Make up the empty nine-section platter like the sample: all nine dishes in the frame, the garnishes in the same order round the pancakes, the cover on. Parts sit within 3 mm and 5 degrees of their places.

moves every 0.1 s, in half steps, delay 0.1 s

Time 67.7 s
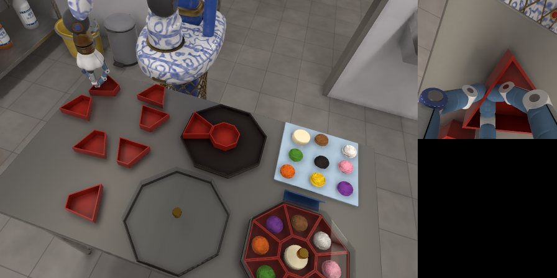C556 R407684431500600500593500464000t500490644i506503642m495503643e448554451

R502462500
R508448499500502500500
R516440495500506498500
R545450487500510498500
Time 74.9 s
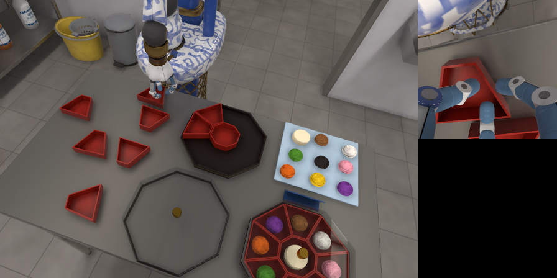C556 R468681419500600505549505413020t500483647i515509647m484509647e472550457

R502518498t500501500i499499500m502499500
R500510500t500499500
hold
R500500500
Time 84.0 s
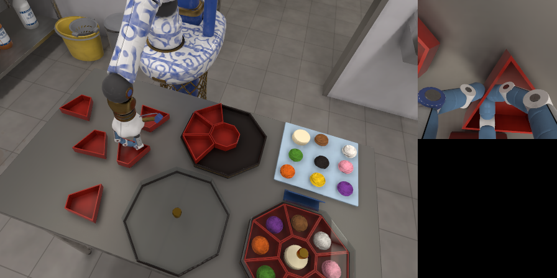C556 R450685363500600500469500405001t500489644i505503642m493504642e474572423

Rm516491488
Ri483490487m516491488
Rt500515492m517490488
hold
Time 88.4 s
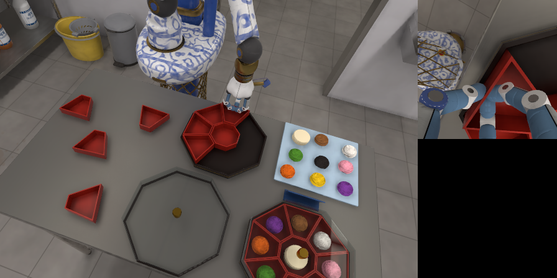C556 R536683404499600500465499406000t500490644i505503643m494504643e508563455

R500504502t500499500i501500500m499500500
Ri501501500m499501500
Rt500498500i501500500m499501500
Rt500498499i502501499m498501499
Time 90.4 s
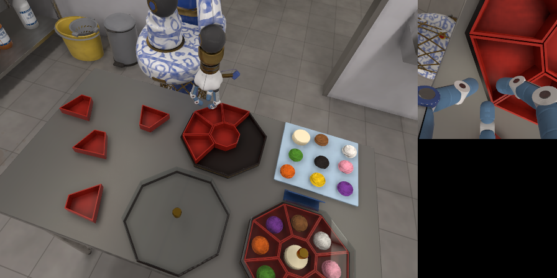C556 R503673402500600500465500406025t500479647i518510647m483510647e489553458

R398498494
R400500492
R400502492
R400502494
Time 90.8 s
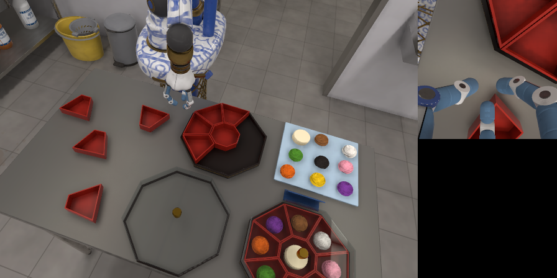C556 R481673400500600500464500407025t500479647i518510647m483510647e481551456

R408506495
R422510494
R446514496
R468516498500502500500
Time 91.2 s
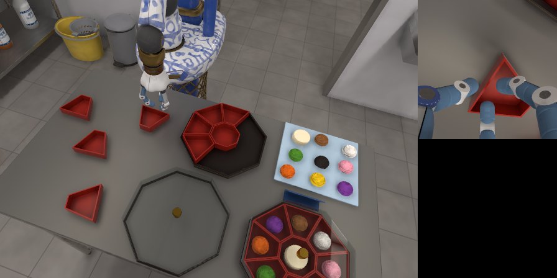C556 R465675399500600500464500407025t500479647i518510647m483510647e476552453

R486510499
R496504500
R500500500
hold
R500502500
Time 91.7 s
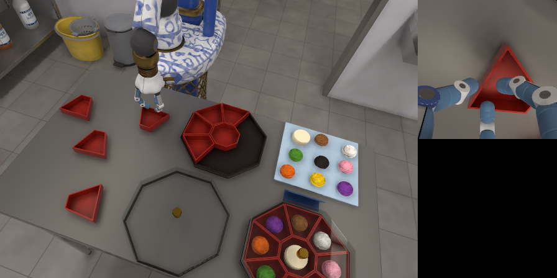C556 R463677399500600500464500407025t500479647i518510647m483510647e476553451

R502512500
R504522498t500503500i497499500m502499500
R502524498t500503499i496498499m503498499
R500522500t500509496i488493494m512493494
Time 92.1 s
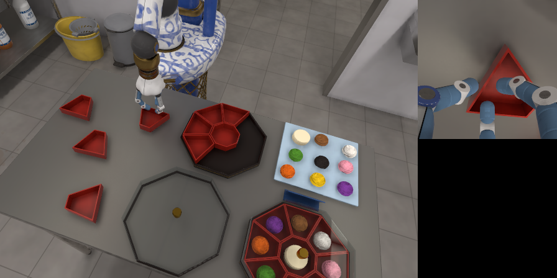C556 R463679399500600500464500407024t500480647i517510647m483510647e477554449

R500522502t500501500i499499500m501500500e511512483
R500520500t500507498i492495496m508496496e511510485
Rt500497502i504502503m496502503e505506490
R500502500t500502499i497498499m503498499
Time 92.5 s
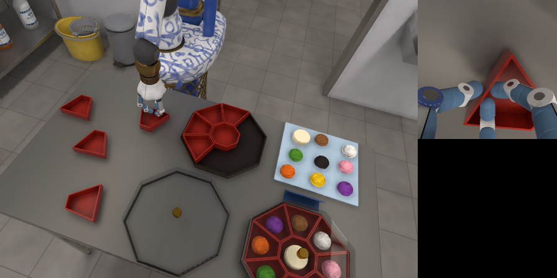C556 R463684399500600500464500407011t500485645i511506645m489507644e478556445

Rt500506497i492496496m507495496
Rt500500502i501501502m499501502
Rt500500501i499499500m501500500
Rt500507496i492494495m508495495
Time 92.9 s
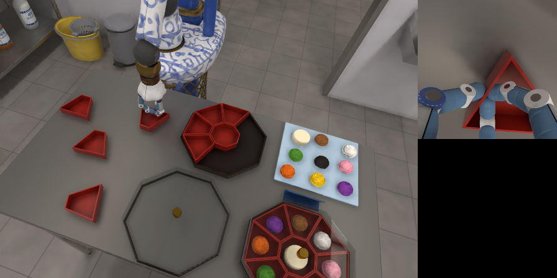C556 R463684399500600500464500407004t500488645i507505644m492505643e479556445

Rt500515492i483490489m517490489
hold
Rt500516491i482489486m518489487
Rt500516491i481489486
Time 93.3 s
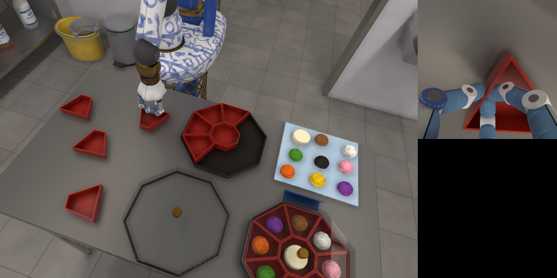C556 R463684399500600500464500407000t500490644i506504643m494504643e479556445

Ri481489485m518489486
R500496500
R500482500t500516490
R500464500
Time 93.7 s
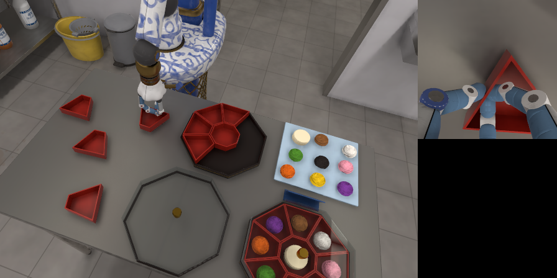C556 R463684399500600500464500407000t500490644i505503643m495504643e479556445

R506448500500502500500
R516442499502506500500
R542452495502510500500
R569466491500514500500
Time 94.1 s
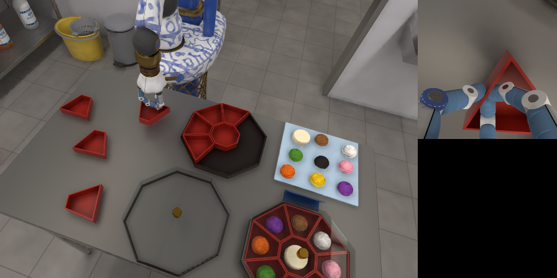C556 R466673399500600500461500408000t500490644i505504643m495504643e478551455

R589482489500518502500
R601492486500522500500
R607498486500524498500
R607500488500526498500
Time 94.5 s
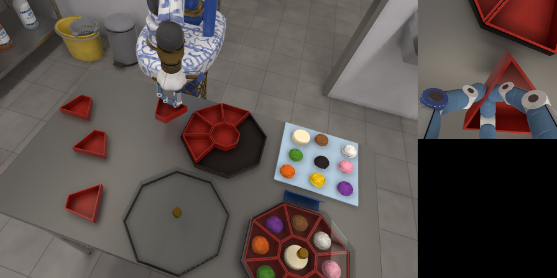C556 R486669396499600501448500415000t500490644i505504643m495504643e486552456

R607500488500528500500
R605500486500528500500
R605500486500526498500
R605500488498528498500
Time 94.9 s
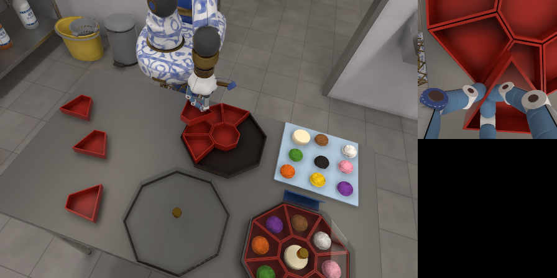C556 R509669393498600501431500427000t500490644i505503643m495504643e497557455

R605500488498528498500e558530498
R605500488500526498500
R605500488500524498500
R603502488500522498500
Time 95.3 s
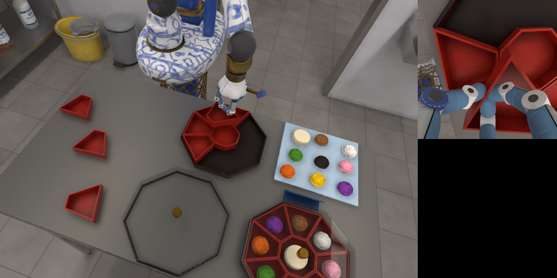C556 R532669391498600501418500443000t500490644i505503643m495504643e510564454

R597506487500520498500
R585512489498518498500
R559516492498512498500
R534516497500506498500
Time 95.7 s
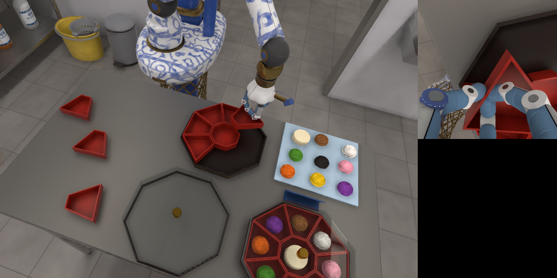C556 R551671388499600502411500455000t500490644i505503643m495504643e518572452

R514510497
R504504498500502500500
hold
hold
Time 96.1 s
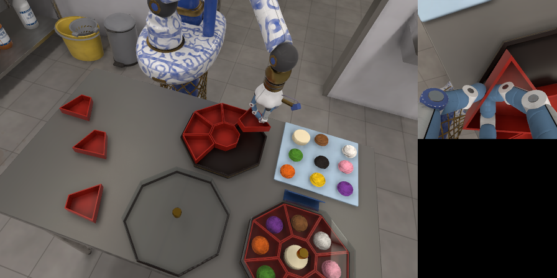C556 R556673388499600502409500458000t500490644i505503643m495504643e521575451

R498498500
hold
R498498500
R498498500
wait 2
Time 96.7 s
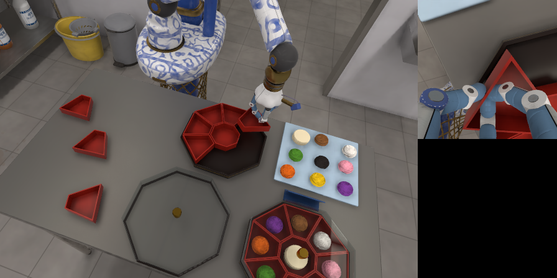C556 R555673388499600502409500458000t500490644i505503643m495504643e521575451

R500506500498502500500
R500512500496502502500
R500516500
R500518500
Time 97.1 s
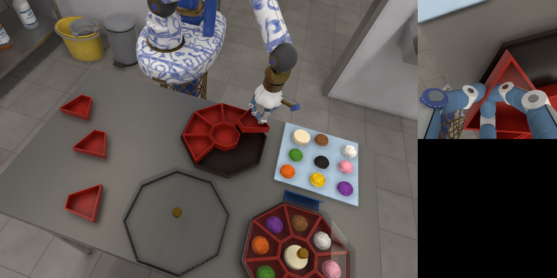C556 R555676387498600500409498458000t500490644i505503643m495504643e522576451

R494516500
R490512499
R492510499
R496512500
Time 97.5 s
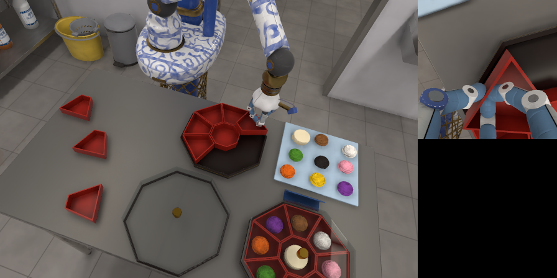C556 R554679387498600500409498459000t500490644i505503643m495504643e522576450

R498512502
R498512502
R500514500
R502514500t500512493i485491489m514491490
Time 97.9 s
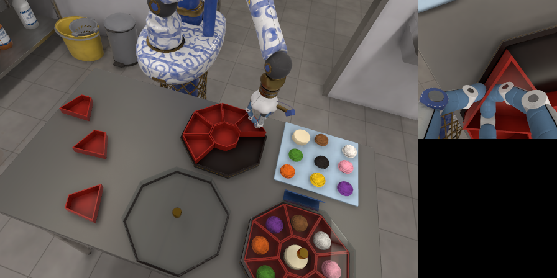C556 R554681387498600500409498458000t500490644i505503643m495504643e522577450

R502508500t500504498i495497497m505497497
R500504502t500499500i501500500m499500500
Rt500499500i501501500m499501500
Rt500498500i501501500m499501500
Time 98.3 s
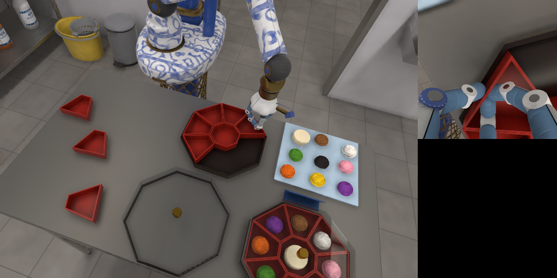C556 R554683388498600500409498459003t500488645i507505644m493505643e523578449

R500500500t500498500i502501500m498501500
Rt500494500i506503500m495502500
Rt500494501i509504502m492503502
Rt500494501i508504502m492504502
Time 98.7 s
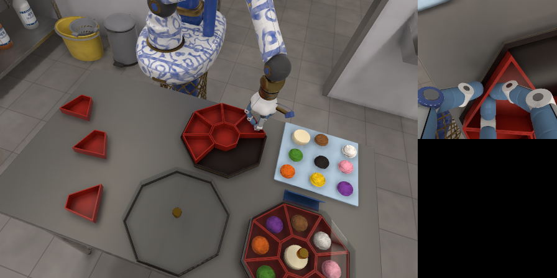C556 R554683388498600500409498458011t500484645i510507644m490506643e523578449

R500496500t500497501i506503502m494503502
R500482500t500498501m496502502
R498466500
R492460501
